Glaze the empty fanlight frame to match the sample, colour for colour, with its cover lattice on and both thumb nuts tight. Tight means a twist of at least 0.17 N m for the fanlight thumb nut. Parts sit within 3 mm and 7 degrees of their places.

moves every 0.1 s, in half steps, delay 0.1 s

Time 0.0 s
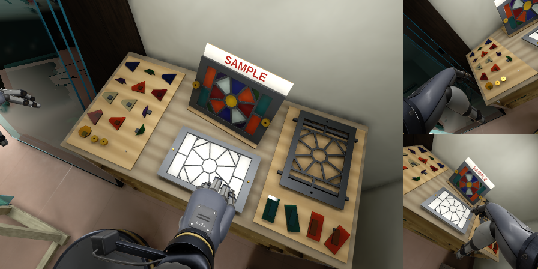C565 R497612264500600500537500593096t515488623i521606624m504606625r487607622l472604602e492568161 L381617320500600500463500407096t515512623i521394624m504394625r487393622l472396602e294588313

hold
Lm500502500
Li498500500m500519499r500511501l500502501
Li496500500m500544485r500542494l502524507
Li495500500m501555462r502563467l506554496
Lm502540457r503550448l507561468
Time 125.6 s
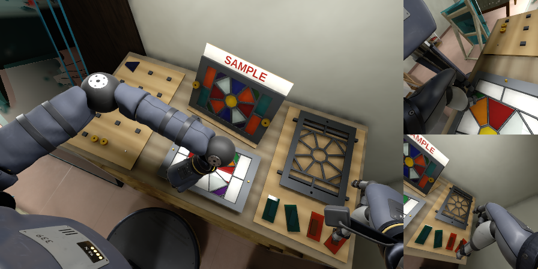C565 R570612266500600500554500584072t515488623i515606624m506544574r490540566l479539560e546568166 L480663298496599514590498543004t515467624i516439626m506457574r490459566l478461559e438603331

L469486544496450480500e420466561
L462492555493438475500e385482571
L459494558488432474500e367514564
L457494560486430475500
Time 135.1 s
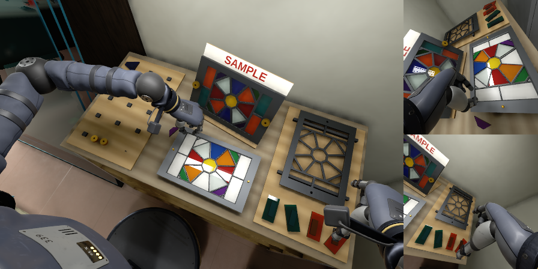C565 R570612266500600500554500584072t515488623i515606624m506544574r490540566l479539560e546569166 L486658332489599496401489496008t515470624i515437625m507456575r490460565l478461560e388609350

L480500510508418500500
L480500510508418500500
L482500511508420500500
L482500511508420500500
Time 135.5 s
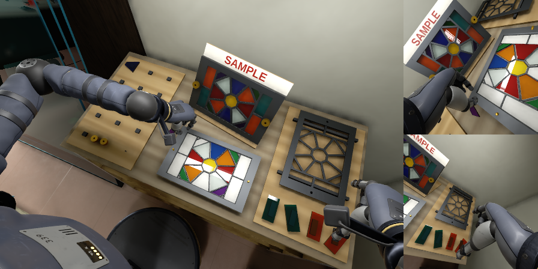C565 R570612266500600500554500584072t515488623i515606624m506544574r490540566l479539560e546569166 L481658334493600497420492440007t515469624i515437625m507456575r490460566l478461560e389610350

L480502510506418500500e549514490
L480502510506418500500e551512489
L480502510506420500500e552496491
L480502510504420501500e551468498
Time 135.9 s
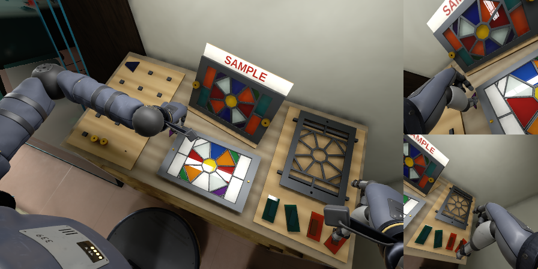C565 R570612266500600500554500584072t515488623i515606624m506544574r490540566l479539560e546568166 L477658336496600498468497405007t515469624i515437625m507456575r490460566l478461560e398613348

L480502510504418499500e550448500
L480504510502418499500e551448496
L480506510502422499500e544456493
L480510510502426499500e534462494
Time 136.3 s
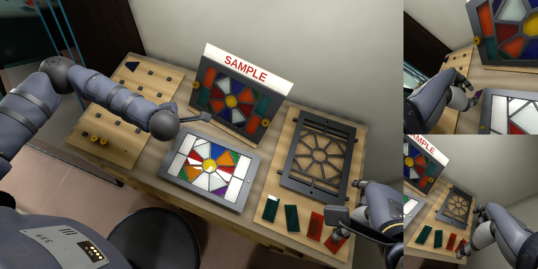C565 R570612266500600500554500584072t515488623i515606624m506544574r490540566l479539560e546568166 L473658338499600499527500404007t515469624i515437625m507456575r490460566l478461560e408605348

L484516509502436499500e524476495
Re498494501 L488524508500448500500e519490494
L493534504500470500500e513490496
L498536501e510488497
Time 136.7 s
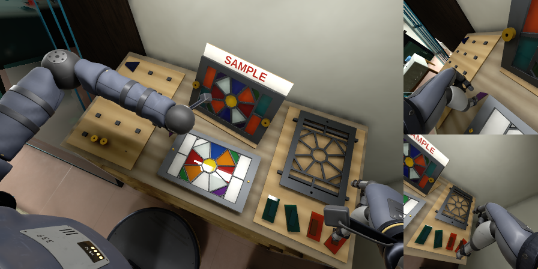C565 R570612266500600500554500584072t515488623i515606624m506544574r490540566l479539560e546568166 L470662340500600500569500427007t515469624i515437625m507456575r490460566l478461560e414600347

L500522500e504492499
hold
L500502500
hold
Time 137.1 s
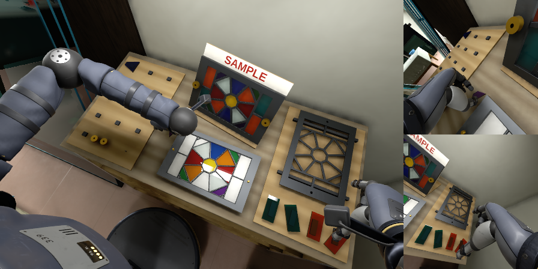C565 R570612266500600500554500584072t515488623i515606624m506544574r490540566l479539560e546568166 L469667341500600500572500430007t515469624i515437625m507456575r490460566l478461560e415598346

hold
L500506500
L498512501e502496499
L498514501e506490498
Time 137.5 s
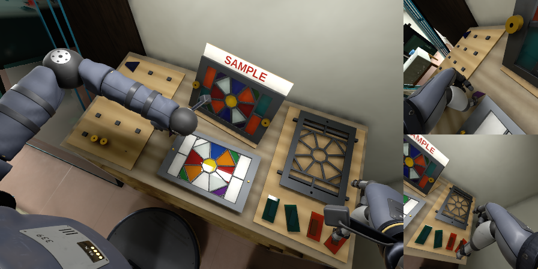C565 R570612266500600500554500584072t515488623i515606624m506544574r490540566l479539560e546568166 L469668341500600500571500430007t515469624i515437625m507456575r490460566l478461560e415599346

L501512502e506488498
hold
hold
hold
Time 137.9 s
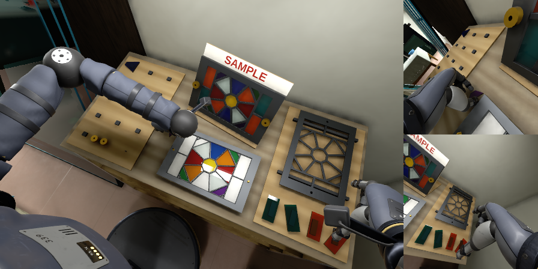C565 R570612266500600500554500584072t515488623i515606624m506544574r490540566l479539560e546568166 L469670341500600500571500430007t515469624i515437625m507456575r490460566l478461560e417597346

Lt500495500i500504500
hold
Lt500495500i501504500
Lt500495500i501504500
Lt500495500i501505500
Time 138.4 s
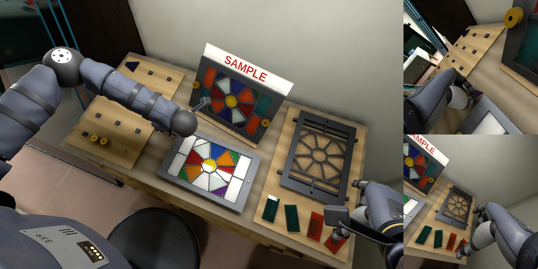C565 R570612266500600500554500584072t515488623i515606624m506544574r490540566l479539560e546568166 L469670341500600500571500430001t515465625i516440626m507456575r490460566l478461560e416597346

Lt500494500i500505500
Lt500494500i500506500
Lt500497499
Lt500493498i501507498m500500499r500500499l500500499
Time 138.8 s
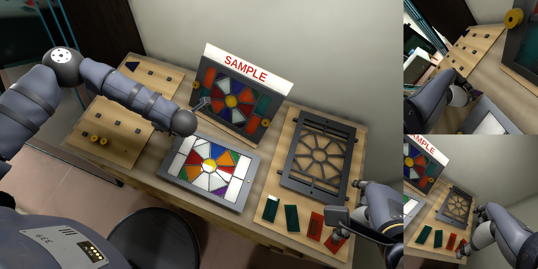C565 R570612266500600500554500584072t515488623i515606624m506544574r490540566l479539560e546568166 L469670341500600500571500430000t515459625i516445626m507456575r490460566l478461560e416597346

Lt501489496i502510496m500500497r500500497l501500497
Lt501488496i502511496
Lm500500497r500500497l501499497
Lm500500497r500500497l501499497
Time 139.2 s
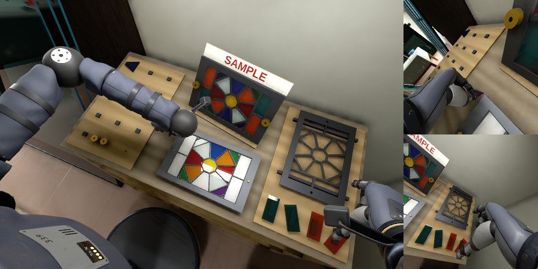C565 R570612266500600500554500584072t515488623i515606624m506544574r490540566l479539560e546568166 L469670341500600500571500430000t515459625i516446626m507456572r490460563l479461557e416597346

Lm500500497
Lm500500497r500500497l500500498
L500500500e504492499
Lm500500497r500499497l500500498e508480498
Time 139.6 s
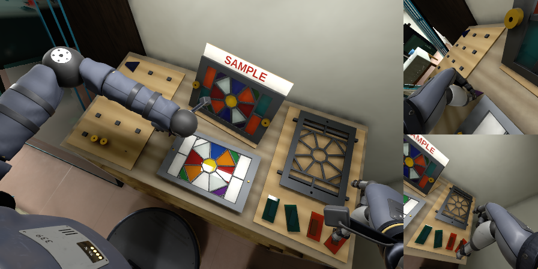C565 R570612266500600500554500584072t515488623i515606624m506544574r490540566l479539560e546568166 L469670341500600500571500430000t515459625i516446626m507456569r490460560l479460554e416597346

L499498498
L499496498m500500497l500499498e504486499
L500496500
L500492500m500499498r499499499l500499499
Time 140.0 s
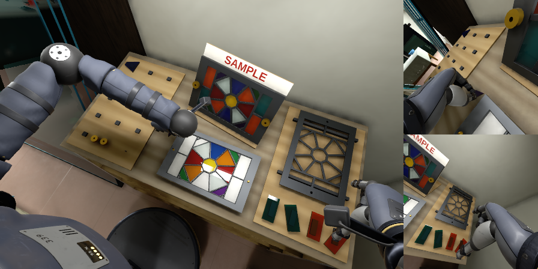C565 R570612266500600500554500584072t515488623i515606624m506544574r490540566l479539560e546568166 L469670341500600500571500430000t514459625i516446626m507456565r490459557l479460552e417593345

L500488500e500486500
L500480500e505466496
L500474500m500500499r500498499l500499499e505462496
L500476500
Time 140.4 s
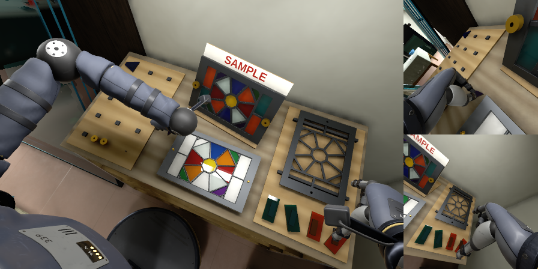C565 R570612266500600500554500584072t515488623i515606624m506544574r490540566l479539560e546568166 L469667341500600500571500430000t514459625i516446626m507455564r490458557l478459551e418589345

hold
hold
hold
hold
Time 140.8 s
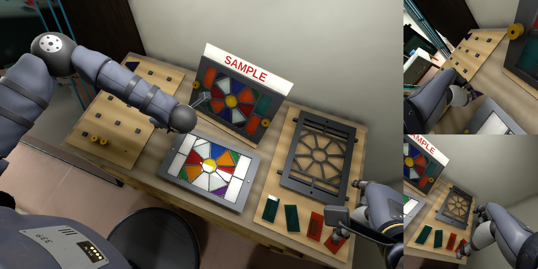C565 R570612266500600500554500584072t515488623i515606624m506544574r490540566l479539560e546568166 L469664341500600500571500430000t514459625i516446626m507455563r490457556l478458550e418586345

L501480498
L507464496500502500500
L534462482501514498500
L563472465501528496500
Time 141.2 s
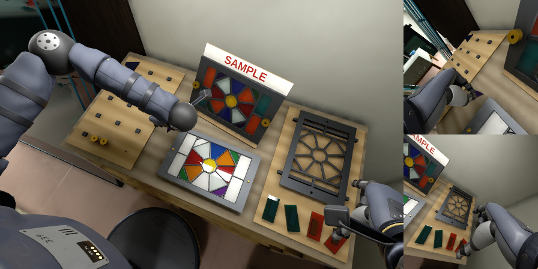C565 R570612266500600500554500584072t515488623i515606624m506544574r490540566l479539560e546568166 L470660341500600500571500430000t514459625i516446626m507455563r490457556l478458550e418584345

L582484453503536495500e554488470
L588498451503538495500e560494464
L576512459503532495500e554504465
L556522469503524495500
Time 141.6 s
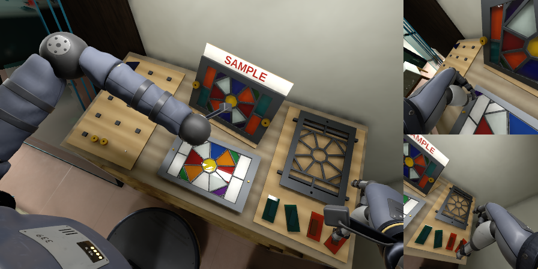C565 R570612266500600500554500584072t515488623i515606624m506544574r490540566l479539560e546568166 L486657332503600501552499415000t514459625i516446626m507455563r490457556l478458550e429582339

L528530483501514496500
L509530495
L500518500
L498506501
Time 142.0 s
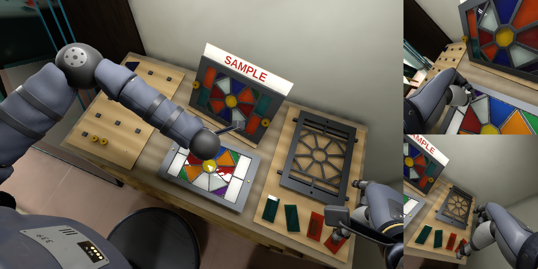C565 R570612266500600500554500584072t515488623i515606624m506544574r490540566l479539560e546568166 L494662328506600502542499409000t514459625i516446626m507455563r490457556l478458550e435586335

hold
hold
L498504501
L500510500
L500512500
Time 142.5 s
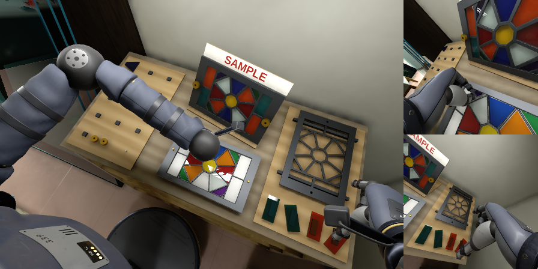C565 R570612266500600500554500584072t515488623i515606624m506544574r490540566l479539560e546568166 L494663328506600502542499409000t514459625i516446626m507455563r490457556l478458550e435586335

L500510500
L500506500
L500504500
hold
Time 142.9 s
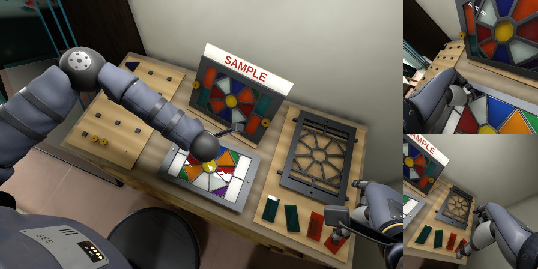C565 R570612266500600500554500584072t515488623i515606624m506544574r490540566l479539560e546568166 L494665328506600502542499409000t514459625i516446626m507455563r490457556l478458550e435588335

hold
hold
Lt502490496i502509496m500500501r500500501l500500501
Lt501497498i500503498m500501505r500501502l501502502
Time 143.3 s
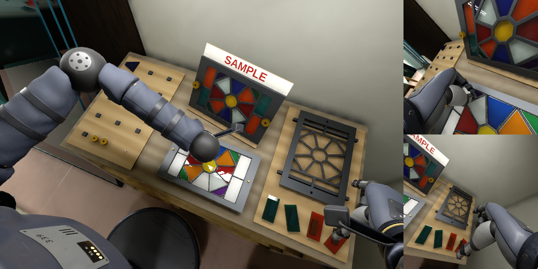C565 R570612266500600500554500584072t515488623i515606624m506544574r490540566l479539560e546568166 L494666328506600502542499409000t514459625i516446626m507455563r490457556l478458550e435588335

Lt501505499i499496499m500501509r500501505l501503505
Lt501507500i499494500m500500507r500502505l501502508
Lt500507500i499494500m500500505r500501504
Lm500501503
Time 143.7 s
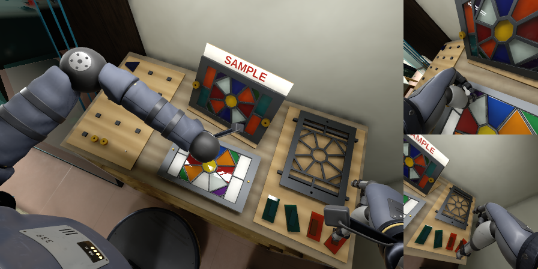C565 R570612266500600500554500584072t515488623i515606624m506544574r490540566l479539560e546568166 L494666328506600502542499409000t515463624i516443625m507456571r490458560l479461556e435588335

Lt500502500i500499500m500500502r500500502
Lm500500502r500500502
L500498500r500500502
L500494500r500500502
L495486506500502500500t500499500
